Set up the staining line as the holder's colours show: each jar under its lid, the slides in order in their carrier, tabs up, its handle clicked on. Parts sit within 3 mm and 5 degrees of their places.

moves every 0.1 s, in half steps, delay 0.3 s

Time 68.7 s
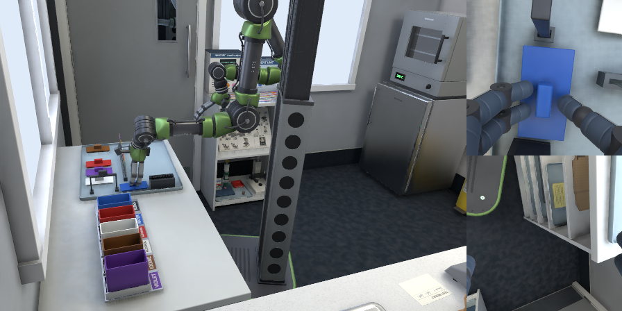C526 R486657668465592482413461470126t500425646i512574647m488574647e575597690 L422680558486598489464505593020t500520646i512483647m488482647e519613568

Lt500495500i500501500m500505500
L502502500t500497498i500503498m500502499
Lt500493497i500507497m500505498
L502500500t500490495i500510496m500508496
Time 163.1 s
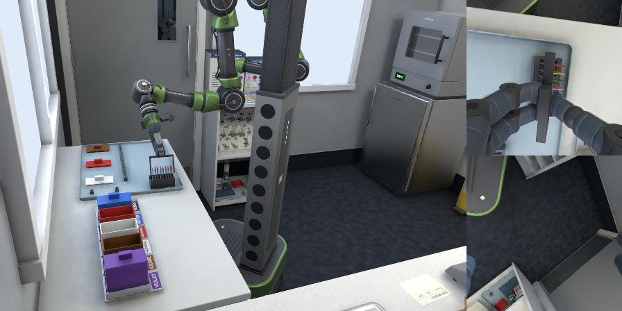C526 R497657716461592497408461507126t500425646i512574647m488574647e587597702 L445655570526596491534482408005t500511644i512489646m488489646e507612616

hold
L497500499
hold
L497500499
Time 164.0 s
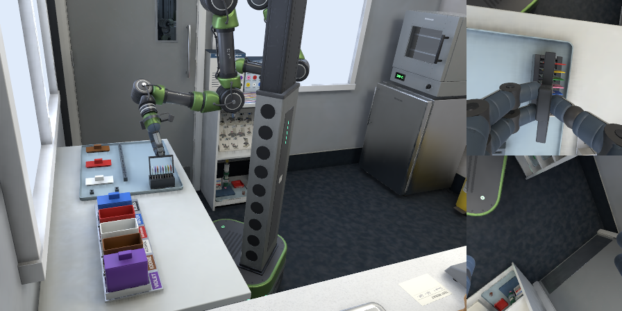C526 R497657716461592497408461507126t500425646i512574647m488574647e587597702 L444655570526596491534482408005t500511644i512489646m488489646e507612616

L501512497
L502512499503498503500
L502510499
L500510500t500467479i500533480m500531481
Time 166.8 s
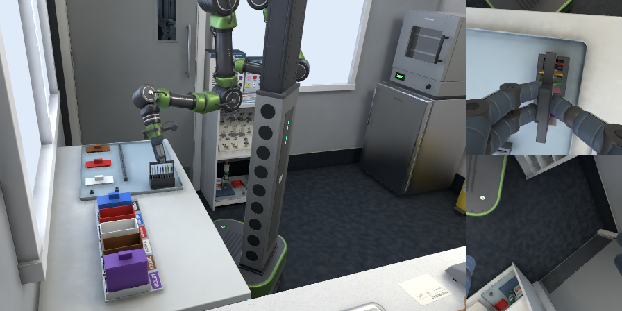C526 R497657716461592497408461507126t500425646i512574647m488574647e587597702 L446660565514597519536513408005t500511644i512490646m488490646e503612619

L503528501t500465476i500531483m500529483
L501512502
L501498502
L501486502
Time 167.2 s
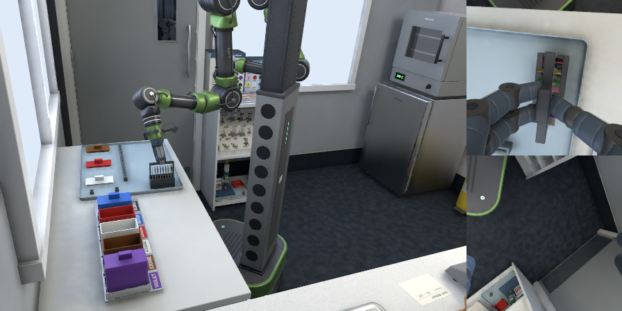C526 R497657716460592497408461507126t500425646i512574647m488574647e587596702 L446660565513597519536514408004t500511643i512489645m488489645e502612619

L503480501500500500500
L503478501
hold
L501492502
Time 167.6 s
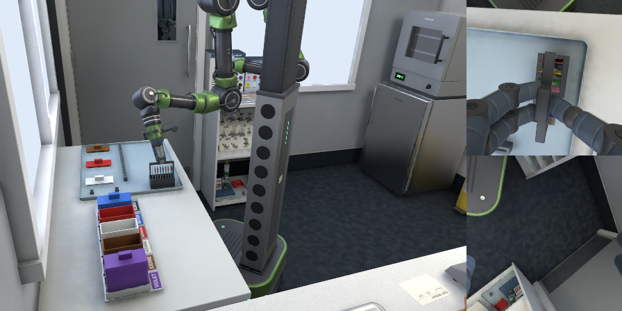C526 R497657716461592497408461507126t500425646i512574647m488574647e587597702 L446660565514597520536514408005t500510643i512489646m488489646e502612619

hold
hold
hold
hold
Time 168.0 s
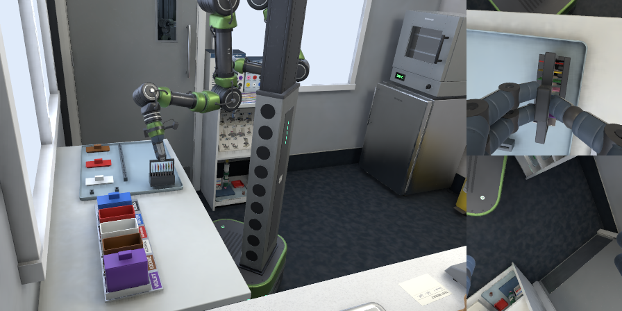C526 R497657716461592497408461507126t500425646i512574647m488574647e587597702 L447657565513597520536514408005t500510643i512488646m488489646e502612619

hold
L493468488
L483440472
L463434439500498500500
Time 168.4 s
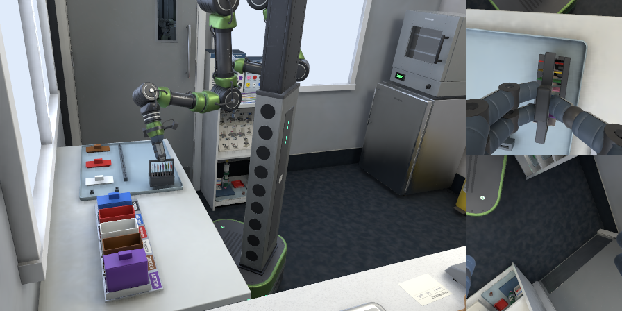C526 R497657716461592497408461507126t500425646i512574647m488574647e587597702 L446658565513597520536514408005t500510643i512488646m488489646e502612619

L446448412
L430470390
L424484380499498498500
L423494376
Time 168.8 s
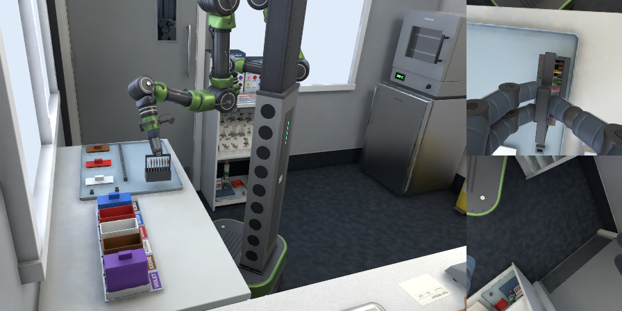C526 R497657716461592497408461507126t500425646i512574647m488574647e587597702 L443650559513597520536514408005t500510643i512488646m488489646e498613616

L423496376498498501500
L424496375498498501500
L426498379
L433508391498498501500
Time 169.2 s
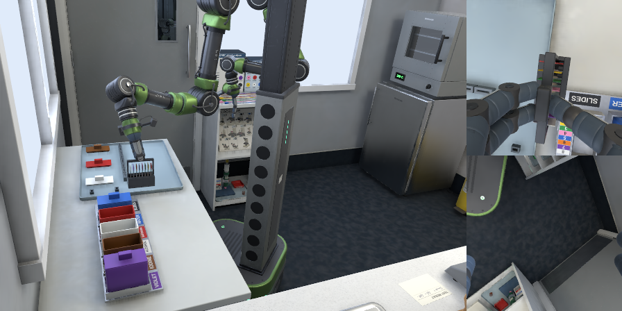C526 R497657716461592497408461507126t500425646i512574647m488574647e587597702 L431647540514597521537514408005t500510643i512488646m488489646e481612602

L442518409
L464516441
hold
L495502493
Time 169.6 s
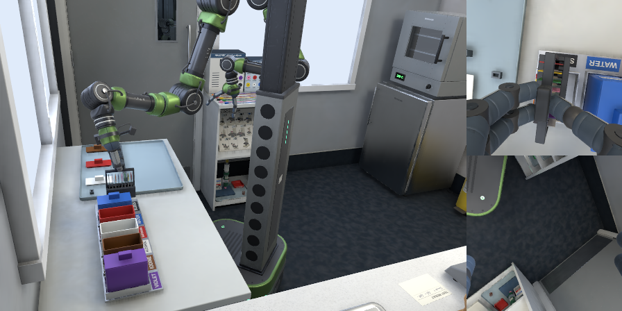C526 R496657716461592497408461506126t500425646i512574647m488574647e587597702 L417649519514597521538514409005t500510643i512488646m488489646e463605584

L500498500
hold
hold
hold
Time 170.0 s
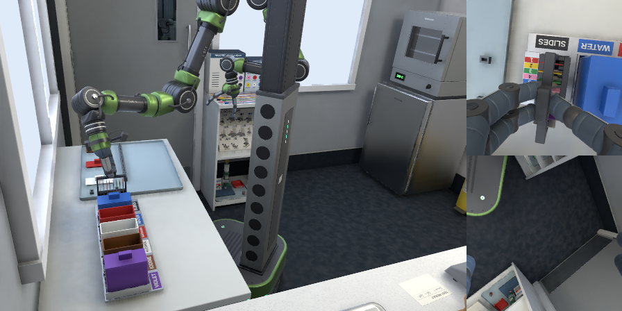C526 R496657716461592497408461506126t500425646i512574647m488574647e587597701 L415650515514597520539514409005t500510643i512488646m488489646e461603581

Lt500467477i500533481
hold
hold
L501508504
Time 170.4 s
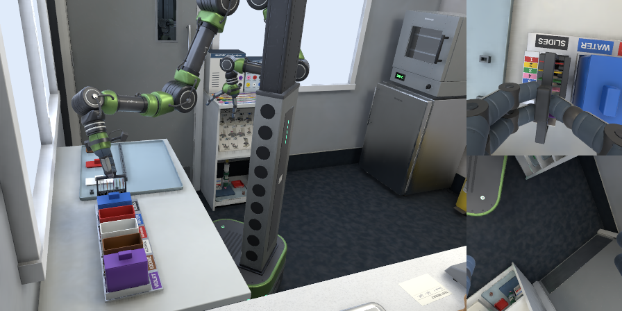C526 R496657716461592498408461507126t500425646i512574647m488574647e587597702 L415650515513597520539514409005t500511643i512489646m488489646e461603581

L500518506
L500524506
L501524504
L501526502
L503530501501500502500
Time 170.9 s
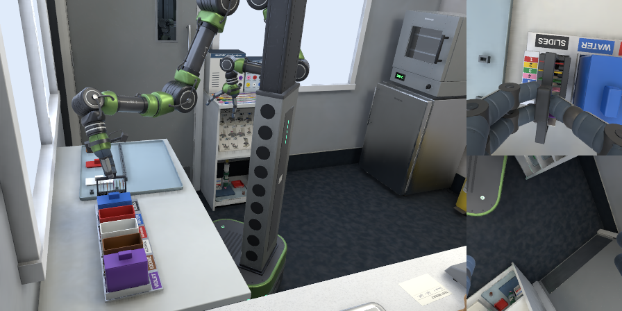C526 R497657716461592498408461507126t500425646i512574647m488574647e587597702 L415652515513597520538514409005t500511643i512489646m488489646e461604581

L503528501
L503522501
L503514501
hold
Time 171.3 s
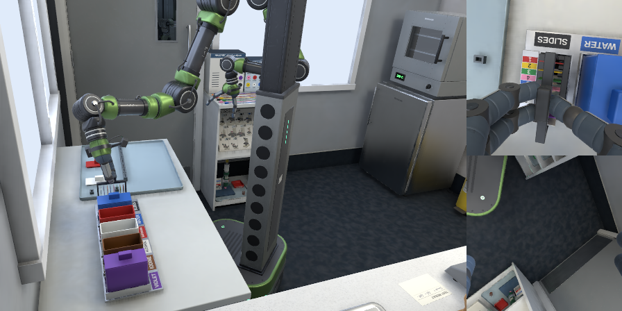C526 R497657716461592498408461507126t500425646i512574647m488574647e587597702 L415656515513597520538514409005t500511643i512489646m488489646e461604581

hold
hold
hold
hold
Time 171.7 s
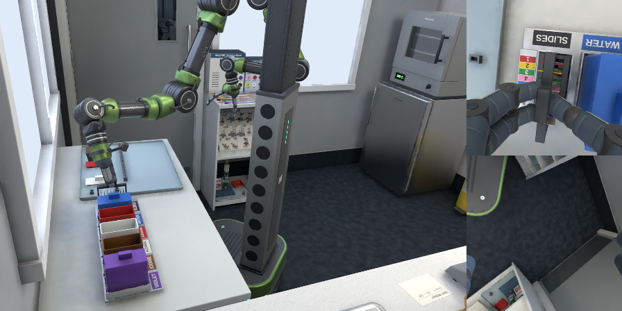C526 R497657716461592497408461507126t500425646i512574647m488574647e587597702 L415659515513597520538514409005t500511643i512489646m488489646e461604581

L501502504t500474484i500525487m500523489
Lt500490496i500509497m500508497
Lt500501500i500499500m500499500
L501498504t500502500i500498500m500498500
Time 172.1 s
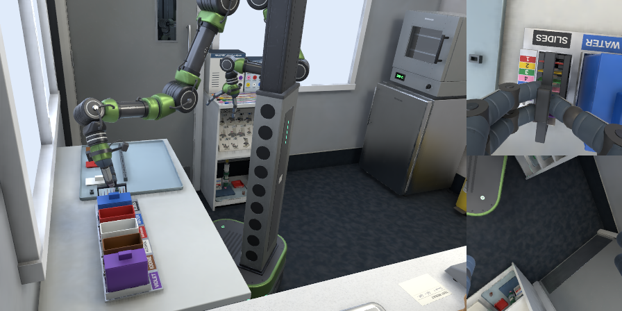C526 R497657716461592497408461507126t500425646i512574647m488574647e587597702 L415659515513597520538514409005t500511643i512489646m488489646e461604581

L501474504t500502500i500497500m500497500
L497448510t500499500i500501500m500500499
L480440547497500499500t500504500i500495500m500495500
L460450589t500507501i500494500m500495500
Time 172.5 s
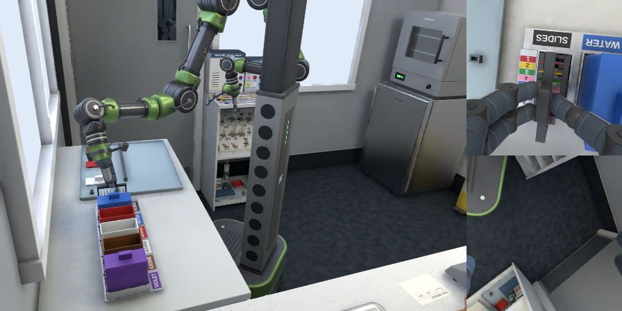C526 R497657716461592497408461507126t500425646i512574647m488574647e587597702 L415659515513597520538514409009t500513643i512487646m488487646e461604581

L443470628496502500500m500495501
L433484645496502500500t500504501
L428494654496504500500t500502501m500498500
L427496656
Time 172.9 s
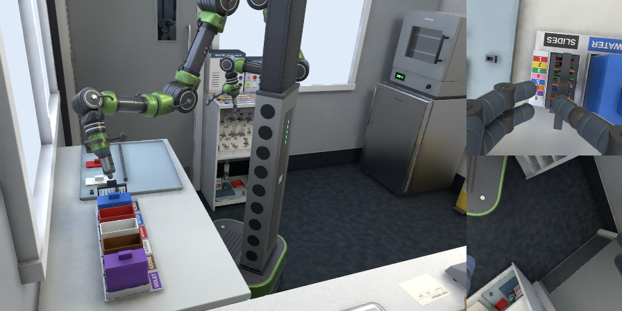C526 R497657716461592498408461506126t500425646i512574647m488574647e587597702 L412651521513597520538513409017t500517644i512483646m488483646e461605584

L428498656497504499500m500499500
L428498656496504500500
L428500656495504504500
L428504656494506507500
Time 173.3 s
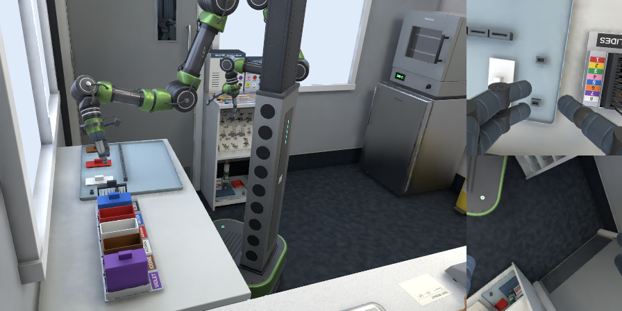C526 R497657716461592498408461507126t500425646i512574647m488574647e587597702 L400650545514598516537510408024t500521645i512480646m488480646e460607594

L431518652496506506500
L434536647497506503500
L439568632497502499500
L447596611500498496500
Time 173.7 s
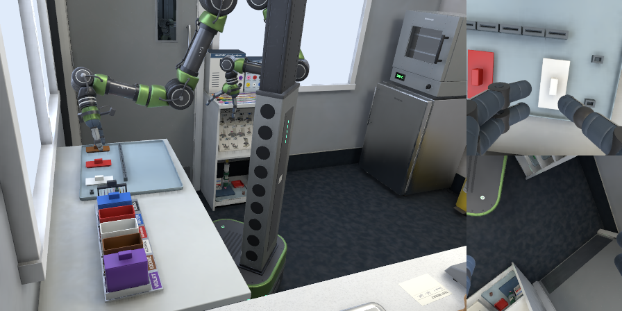C526 R496657716461592498408461507126t500425646i512574647m488574647e587597702 L388650570513598513534507406024t500521645i512480646m488480646e457607602

L465610579500496496500
L480608547
L494578522
hold
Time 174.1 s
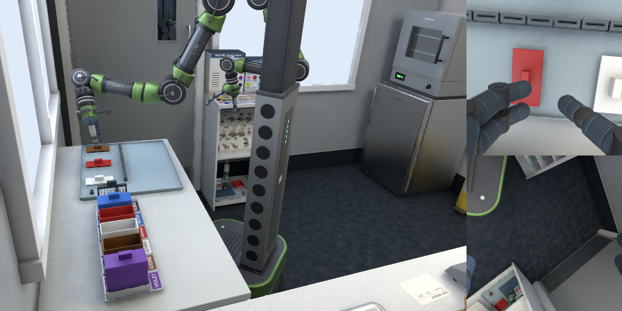C526 R497657716461592497408461507126t500425646i512574647m488574647e587597702 L378659592513599510532505406024t500521645i512480646m488480646e450604608

hold
L503502501
hold
hold
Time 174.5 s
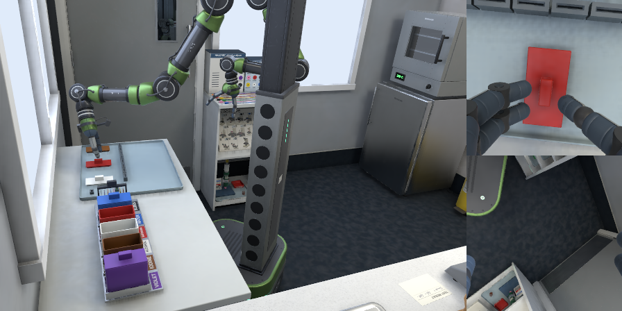C526 R496657716461592497408461507126t500425646i512574647m488574647e587596702 L375674598515598511534505406024t500521645i512480646m488480646e446602610

L502516499500502500500
L501530497
L501538497
L502532499t500497500i500504500m500504500
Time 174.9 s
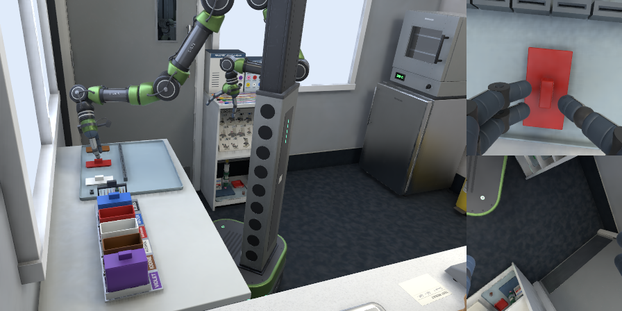C526 R496657716461592497408461507126t500425646i512574647m488574647e587597702 L375674598514598511534505406024t500521645i512480646m488480646e446602610

L502524499t500496500i500505500
L503514501t500496500m500505500
L503508501t500496500i500505500m500505500
Lt500496500i500505500m500505500
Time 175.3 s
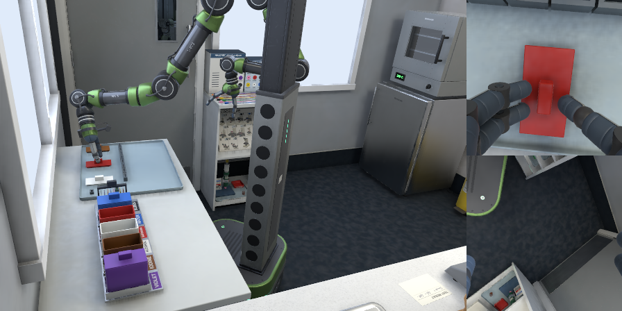C526 R496657716461592497408461507126t500425646i512574647m488574647e587597702 L375679598515598511533505406023t500521645i512480646m488480646e444601610

Lt500496500i500505500m500505500
Lt500501500i500502500m500505500
Lt500499499m500501499
Lt500494498i500504498m500503498
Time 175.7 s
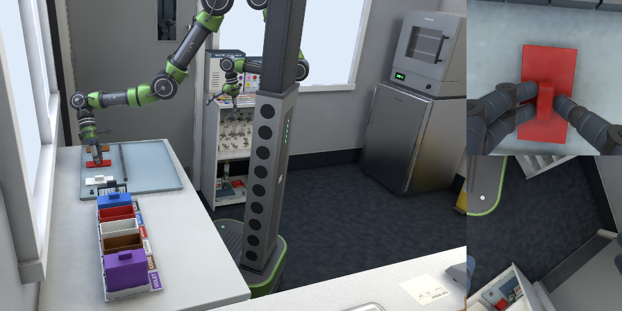C526 R496657716461592497408461507126t500425646i512574647m488574647e587597702 L375681598515598511533505406013t500516645i512486647m488486646e444601610

L504482499t500489496i500507497m500506497
L503452497t500489496i500508497m500507498
L505412491
L511378478i500508497
L522362459499502503500m500508497
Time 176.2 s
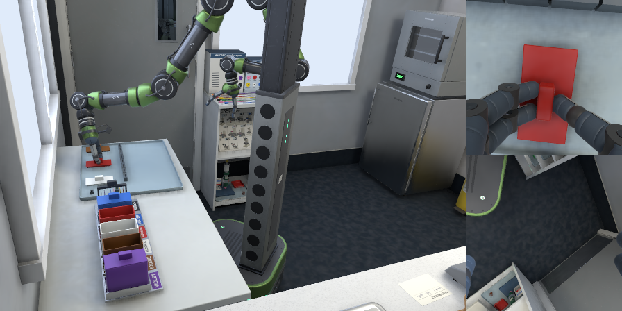C526 R496657716461592497408461507126t500425646i512574647m488574647e587597702 L375680598515598511533505406010t500514645i512488647m488488646e444601610

L536366434497506508500
L547382408497508510500
L557404385496504506500
L564428369497500499500
